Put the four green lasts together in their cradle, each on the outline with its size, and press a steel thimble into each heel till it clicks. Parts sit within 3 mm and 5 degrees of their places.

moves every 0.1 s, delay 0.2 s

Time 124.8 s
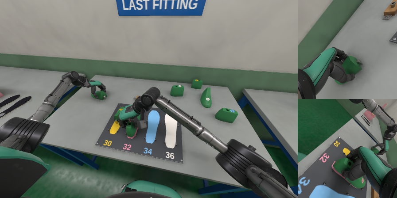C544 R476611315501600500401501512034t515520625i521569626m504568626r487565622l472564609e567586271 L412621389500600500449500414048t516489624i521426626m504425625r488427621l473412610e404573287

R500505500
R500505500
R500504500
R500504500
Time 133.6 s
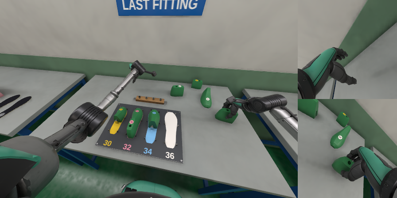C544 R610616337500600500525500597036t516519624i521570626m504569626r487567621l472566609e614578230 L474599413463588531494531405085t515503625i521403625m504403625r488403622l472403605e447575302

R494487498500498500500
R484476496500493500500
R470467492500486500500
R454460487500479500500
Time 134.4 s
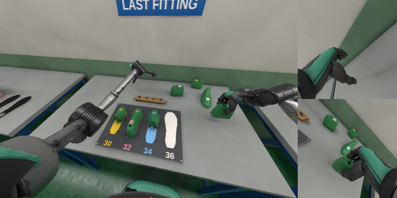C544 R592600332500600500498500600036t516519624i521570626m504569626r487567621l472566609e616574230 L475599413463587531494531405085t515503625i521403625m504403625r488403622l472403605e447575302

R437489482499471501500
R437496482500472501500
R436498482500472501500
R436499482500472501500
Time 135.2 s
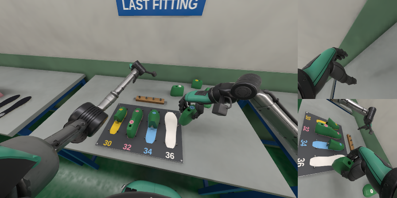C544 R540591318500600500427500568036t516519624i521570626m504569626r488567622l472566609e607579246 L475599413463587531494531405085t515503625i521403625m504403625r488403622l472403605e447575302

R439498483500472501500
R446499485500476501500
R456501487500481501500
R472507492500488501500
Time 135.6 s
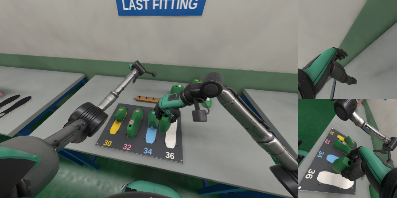C544 R514591311500600499406500534036t516519624i521570626m504569626r488567622l472566609e595582259 L475599413463587531494531405085t515503625i521403625m504403625r488403622l472403605e447575302

R486514496500494501500
R496523498500498500500
R500528499
R501524500
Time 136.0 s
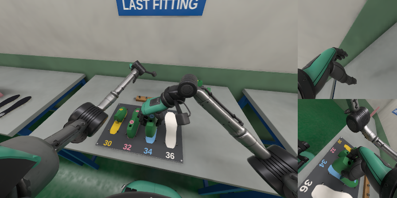C544 R501594307499600499401499515036t516519624i521570626m504569626r488568622l472566609e587583265 L475599413463588531494531405085t515503625i521403625m504403625r488403622l472403605e448575302

R501516500
R500508499
hold
hold
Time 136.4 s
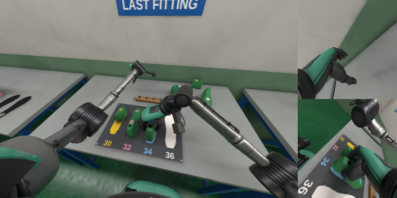C544 R501603307499600499401500514036t516519624i521570626m504569626r488568622l472566609e587586261 L475599413463588531494531405085t515503625i521403625m504403625r488403622l472403605e447575302

R500498500
hold
hold
R500498500
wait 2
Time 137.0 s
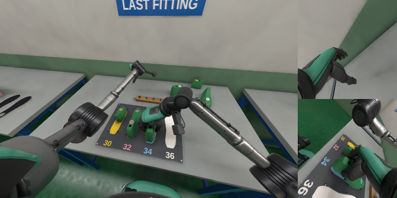C544 R501605307499600499401500514036t516519624i521570626m504569626r488568622l472566609e588586260 L475599413463588531494531405085t515503625i521403625m504403625r488403622l472403605e447575302

hold
R500499501
R500499502
R500500504
R501500505
R501501505
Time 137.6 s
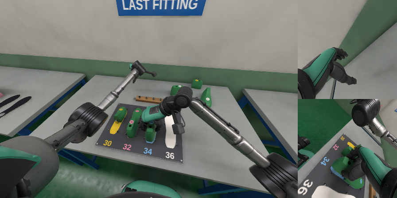C544 R501604308499600499401500514036t516519624i521570626m504569626r488568622l472566609e587586261 L475599413463587531494531405085t515503625i521403625m504403625r488403622l472403605e447575302

R501502503
R500504501
R500505500
R500506499
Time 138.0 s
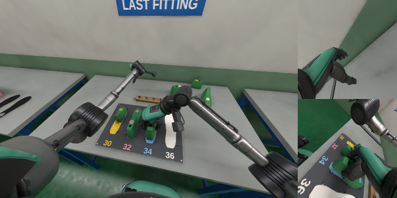C544 R501605309499600499401499514036t516519624i521570626m504569626r488568622l472566609e587586261 L475599413463588531494531405085t515503625i521403625m504403625r488403622l472403605e447575302

R500505499
R500505500
R500505500
R500506500
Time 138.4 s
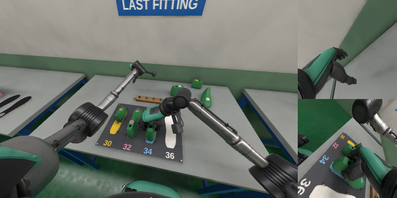C544 R501608309499600499401500514036t516519624i521570626m504569626r488568622l472566609e587587260 L475599413463588531494531405085t515503625i521403625m504403625r488403622l472403605e447575302

R500505500
R500505500
R500505499
R500505499
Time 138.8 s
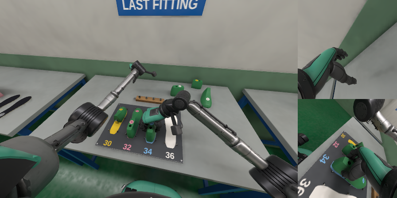C544 R501610309499600499401500514036t516519624i521570626m504569626r488568622l472566609e587587259 L475599413463588531494531405085t515503625i521403625m504403625r488403622l472403605e447575302

R500505500
R500505500
R500504500i500483495m500490496
R500503500
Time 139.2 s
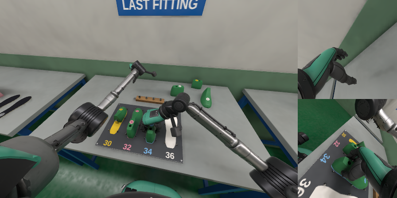C544 R501613309499600499401500514036t516519624i521570626m504569626r488568622l472566609e587588258 L475599413463588531494531405085t515503625i521403625m504403625r488403622l472403605e447575302

hold
hold
R500500499t500523494i499488497m500493497r500497499 L502500490
Rt500508499i500496499m500498499r500499500 L506500479499499500500
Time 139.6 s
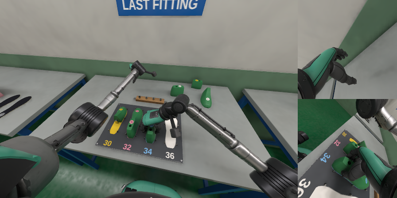C544 R501614310499600499401499514036t516519624i522570625m504569625r488567622l472566609e587588258 L475599413463588531494531405085t515503625i521403625m504403625r488403622l472403605e447575302

Rt500499500i500501500m500501500r500501500l500501500 L510501464498499500500
Rt500499500i500501500m500501500r500501500l500502500 L513500454497499500500
Rt500499500i500502500m500502500r500502500l500503500 L511501458497499500500
R500499500t500498500i500502500m500502500r500503500l500503500 L508500470497499500500
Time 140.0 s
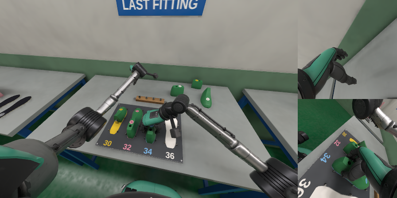C544 R501614309499600499401500514038t516517624i521571626m504570625r488568622l472566609e587588258 L477599405463588530495530405085t515503625i521403625m504403625r488403622l472402605e445580298

R500494500t500496500i500505500m500506500r500507500l500507500 L504500485
R501487500501501500500t500492500i500510500m500511500r500511500l500516500 L502500495
R507476501501504500500t500489500i500514500m500515500r500516500l499521499
R516466502500508500500t500486500i500516500m500517500r500518500l500520497
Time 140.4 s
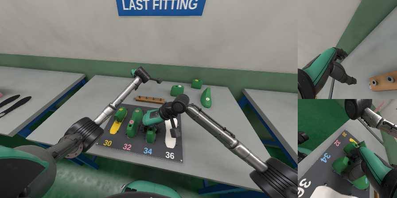C544 R501613309499600499401500514044t515515624i521574626m504573625r488572622l472570609e587588258 L480600392463589527496527404085t515503625i521403625m504403625r488403622l472403605e442586294

R533462503500516500500t500484500i500517500m500517500r500516500l500516495
R549465505500524500500t500488500m500515500r500516500l501512495
R561475507499530500500t500492499
R566486507499533500500i500505499
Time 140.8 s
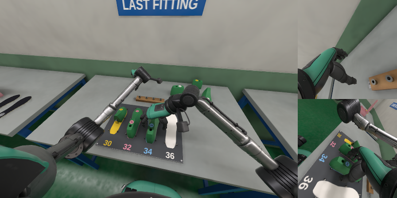C544 R508601310499600500403499526080t515499625i521594626m504593626r487593622l472595607e592585258 L480600392463589526496527404085t515503625i521403625m504403625r488403622l472403605e443586293

R565497507499533499500
R560503507500531499500t500499500e526491461
R547507506500524499500
R532507504500516499500
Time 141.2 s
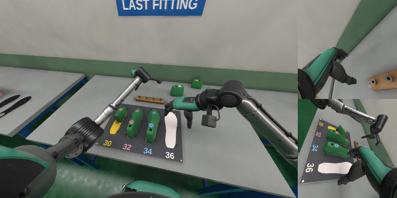C544 R534594313499600500424499566096t515491624i521602625m504603625r487603622l472602603e607580244 L480600392463589526496527404085t515503625i521403625m504403625r488403622l472403605e443586294

R516505502500508499500
R505502501
hold
hold
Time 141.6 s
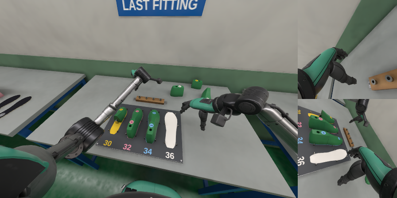C544 R548597315500600500443500582096t515491624i521603625m504603625r487603622l472602603e613578235 L480600392463589526496527404085t515503625i521403625m504403625r488403622l472403605e443586294

hold
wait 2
R500501500
hold
hold
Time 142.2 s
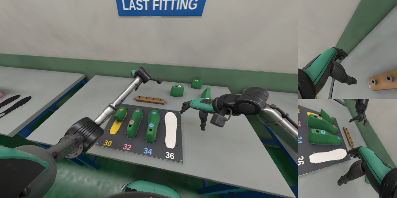C544 R549597315500600500444500583096t515491624i521603625m504603625r487603622l472602603e613578234 L480600392463589526496527404085t515503625i521403625m504403625r488403622l472403605e443586294

hold
B501498497
B504495486
B507491472
R502500500 B511486457
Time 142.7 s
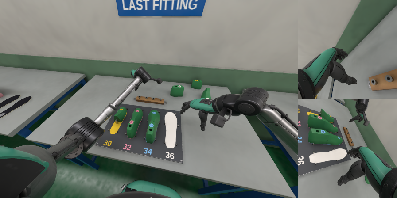C544 R549597315500600500444500583096t515491624i521603625m504603625r487603622l472602603e613578234 L480600392463589526496527404085t515503625i521403625m504403625r488403622l472403605e443586294

B514481444
B516478434
B517476428
B518474425
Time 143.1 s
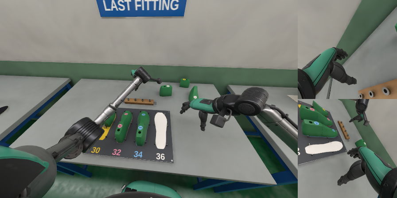C544 R549597315501600500444500583096t515491624i521603625m504603625r487603622l472602603e613578234 L481600392463589526496527404085t515503625i521403625m504403625r488403622l472403605e443586294

B518474425
B517476429
B515479437
B513483447
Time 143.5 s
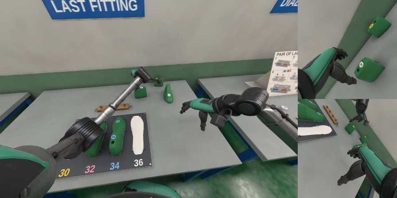C544 R549597315500600500444500583096t515491624i521603625m504603625r487603622l472602603e615578232 L480600392463589526496527404085t515503625i521403625m504403625r488403622l472403605e446586296

B510487460
R498499499 B506492475
hold
hold
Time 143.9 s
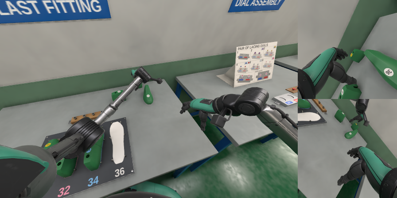C544 R548597315500600500444500583096t515491624i521603625m504603625r487603622l472602603e612578234 L480600392462589526496527404085t515503625i521403625m504403625r488403622l472403605e442586293

hold
hold
hold
hold
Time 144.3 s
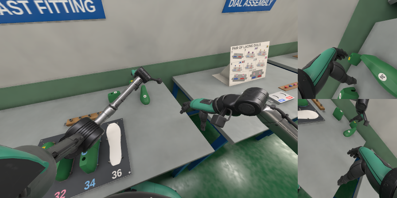C544 R549597315500600500444500583096t515491624i521603625m504603625r487603622l472602603e613578234 L480600392463589526496527404085t515503625i521403625m504403625r488403622l472403605e443586294

hold
hold
L497503509t500497500i500504500m500504500r500503500l500503502
L494507521t500496500r500504500
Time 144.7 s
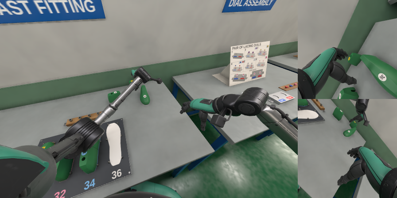C544 R549597315500600500444500583096t515491624i521603625m504603625r487603622l472602603e612578234 L480600392462589526496527404085t515503625i521403625m504403625r488403622l472403605e443586294

L490512537t499500500i500502500m501500500
L488514547t500495501i500504501m500501500
L489512543t500499500i500501500m500501500
L492508530501499500500t500497500i500503500
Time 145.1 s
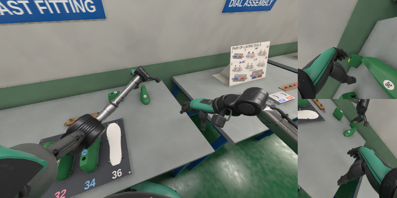C544 R549597315500600500444500583096t515491624i521603625m504603625r487603622l472602603e613578234 L478603400462589526496526404079t515500625i521407625m504406625r488406622l472405607e445583297

L496504515t500493500i500504500m500502500
L498500505t500487500i500506501m500504500
Lt500502499i500498500m500501500
Lm500499500
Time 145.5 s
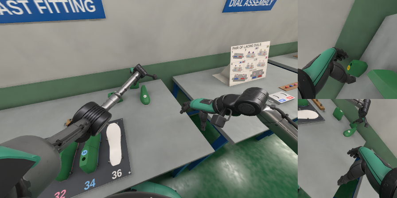C544 R549597315500600500444500583096t515491624i521603625m504603625r487603622l472602603e613578234 L475607413462589525497526404073t515497625i521410625m504407625r488406622l472405607e451574302

hold
L500501500t500496500i500504500m500505500r500503500l500503501
L500504501m500505500r500504500l500504502
L499509502i500505500m500505500r500504500
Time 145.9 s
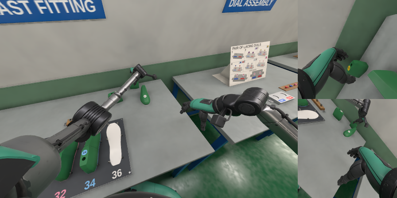C544 R549597315500600500444500583096t515491624i521603625m504603625r487603622l472602603e613578234 L475607413462589526497527404074t515498624i521409625m504408625r488406622l472405607e451574302

L499514504t500495500i500505500m500505500r500504500l501507501
L499518505t500496500i500505500m500505500r499504500l500505500
L498520505500501500500t500496500i500505500m500505500r499504500l500502500
L498519505t500496500i500505500m500505500r500505500l499498499
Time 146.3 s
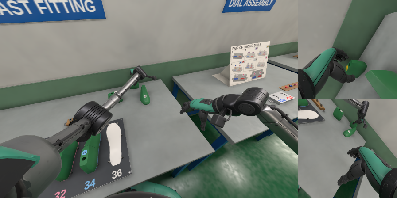C544 R549597315500600500444500583096t515491624i521603625m504603625r487603622l472602603e613578234 L475610414462589526497527404062t515491624i521415625m504414625r488411622l473412610e452574303

L499515504t500496500i500505500m500505500r500505500l499497498
L500509503t500496500i500505500m500505500r500505500l499496498
Lt500496500i500505500m500505500r500505500l499496498
L500501500t500496500i500505500m500505500r500505500l499492498
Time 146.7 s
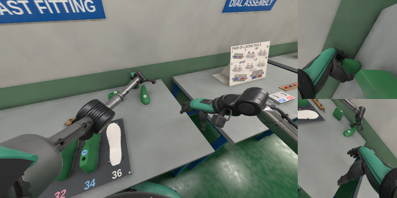C544 R549597315500600500444500583096t515491624i521603625m504603625r487603622l472602603e613578234 L474618416462589526496527404050t515486624i521421625m504421625r487417622l473418611e455572303

Lt500496500i500505500m500505500r500505500
Lt500496500i500505500m500505500r500505500
Lt500496500i500505500m500505500r500506500
Lt500498500i500502500m500501500r500507500
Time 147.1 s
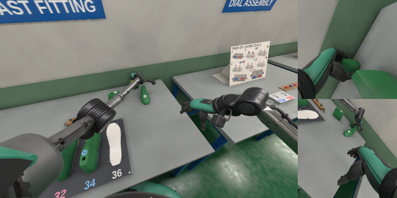C544 R549597315500600500444500583096t515491624i521603625m504603625r487603622l472602603e613578234 L474619417462589526496527404040t515482624i521428625m504427625r487423622l473412610e455572304

Lt501486497i500507498m500503498r500508500
Lt502475494i500512497m500506498l500501500
Lt503470491i499515496m500508497r500505499
Lr501506498l500501500
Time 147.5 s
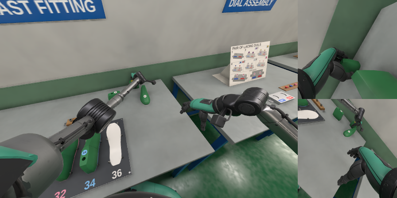C544 R549597315500600500444500583096t515491624i521603625m504603625r487603622l472602603e613578234 L474619417462589526496527404037t515481625i521430626m504429625r487430622l472410609e455572303

Lt502471491i499517495m501509497l500502500
hold
L500499500t501471491r500504499
L499494499501501500500l500502500
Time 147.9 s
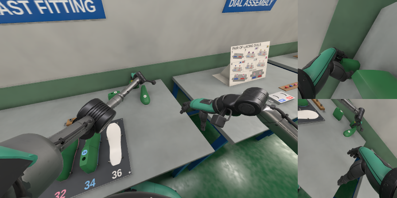C544 R549597315500600500444500583096t515491624i521603625m504603625r487603622l472602603e613578234 L474619417462589526496527404034t516479624i520430625m504429625r487432622l472411609e455572304

L499487495501503500500
L497478487500509500500
L497471478500515499500t500471491r501504499l500502500
L494467468500521500500e447524479
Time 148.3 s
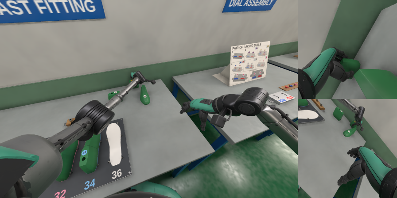C544 R549597315500600500444500583096t515491624i521603625m504603625r487603622l472602603e613578234 L474617416463589527494527404034t517479624i521430625m504430625r487432622l472415609e453574302

L493465460500526500500
L492465455499530500500
L492465452499533500500m500508498l500501500
L492472450499535500500
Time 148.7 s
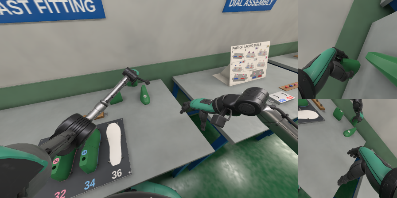C544 R549597315500600500444500583096t515491624i521603625m504603625r487603622l472602603e613578234 L472604404472589537468528409034t517479624i521430625m504430625r488432622l472417609e432584294

L492480449499535500500
L492489449499535500500
L492495450499535500500t499471491l500501500
L491499451499535500500
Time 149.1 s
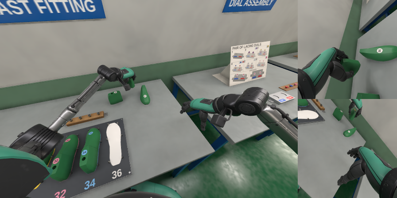C544 R549597315500600500444500583096t515491624i521603625m504603625r487603622l472602603e613578234 L470593384491589546430527434034t517479624i521430625m504430625r488432622l472418609e408581283

L491499452499535500500
L491499452499535500500
L492499453499535500500l500501500e488493484
L492499453499535500500
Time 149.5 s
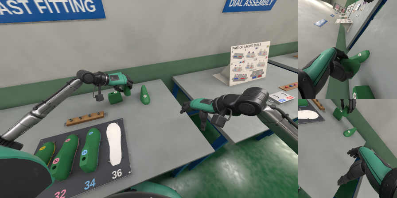C544 R549597315500600500444500583096t515491624i521603625m504603625r487603622l472602603e613578234 L467593363513589544407526476034t516479624i521431625m504430625r488432622l472419609e390571271

L492499453499535500500
L492499454499534500500
L493499457499533500500t499471491l500502500
L494500465499527500500
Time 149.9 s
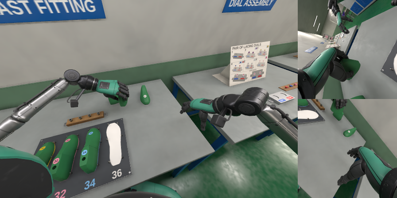C544 R549597315500600500444500583096t515491624i521603625m504603625r487603622l472602603e613578234 L464592343532589533406526523034t516479624i521431625m504430625r488432622l472419609e386569265

L496499476499519500500
L497499486499511500500
Lt499471491i500516496l500502500
hold
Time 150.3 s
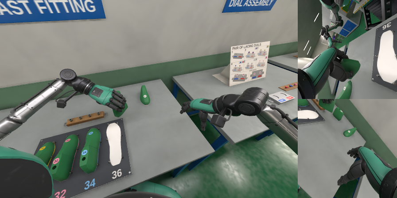C544 R549597315500600500444500583096t515491624i521603625m504603625r487603622l472602603e613578234 L462592328543589519421526556034t516479624i521431625m504430625r488432622l472421609e386569265

hold
hold
Ll500502500
B500500503
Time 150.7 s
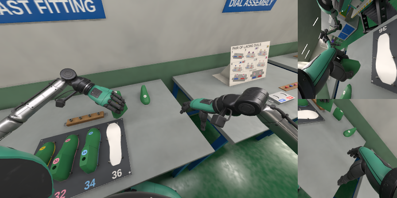C544 R549597315500600500444500583096t515491624i521603625m504603625r487603622l472602603e613578234 L462592327543589516424526559034t516479624i521431625m504430625r488432622l472423609e386569265

B499501512
B498503524
Ll500502500 B497504536
L498500499500500500500 B497505547
B496506557
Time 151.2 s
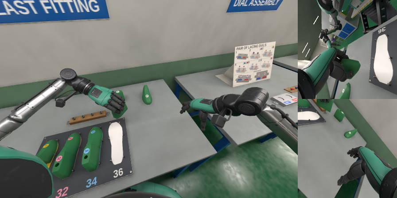C544 R548597315500600500444500583096t515491624i521603625m504603625r487603622l472602603e612578234 L462592327543589516424526559034t515479624i521431625m504430625r488432622l472425609e385569265

Lt499470491l501502500 B495508566
L500499500 B494508573
B494509578
B493509581
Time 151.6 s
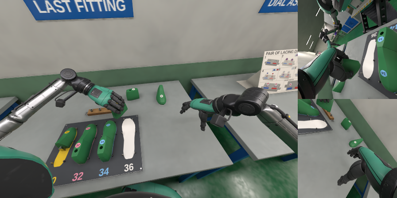C544 R549597315500600500444500583096t515491624i521603625m504603625r487603622l472602603e612578234 L462592326543589516424526559034t515479624i521431625m504430625r488432622l472427609e386569265

B493509582
B493508580
B494508577
B494508572
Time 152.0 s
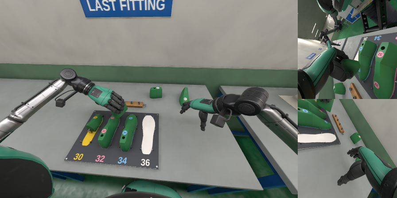C544 R549597315500600500444500583096t515491624i521603625m504603625r487603622l472602603e613578234 L462592327543589516424526559034t515479624i521431625m504430625r488432622l473428609e386569265

B495508565
B496507557
B497505547
B497504535
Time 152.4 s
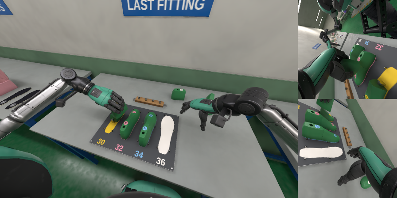C544 R549597315500600500444500583096t515491624i521603625m504603625r487603622l472602603e613578234 L462592327543589516424526559034t515479624i521431625m504430625r488432622l473428609e386569265

B498503523
hold
hold
hold
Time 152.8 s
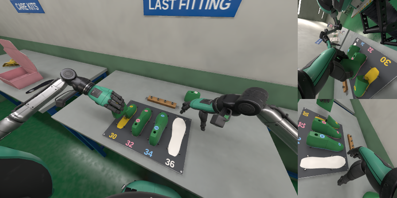C544 R549597315500600500444500583096t515491624i521603625m504603625r487603622l472602603e613578234 L462592327543589516424526559034t515479624i521431625m504430625r488432622l473428609e386569265

hold
hold
hold
L499503499
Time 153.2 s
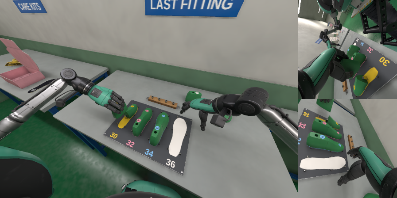C544 R549597315500600500444500583096t515491624i521603625m504603625r487603622l472602603e613578234 L462592327543589516424526559034t515479624i521431625m504430625r488432622l473428609e386569265

L499508499501499501500
L498516499
L497522498501499502500
L498525498
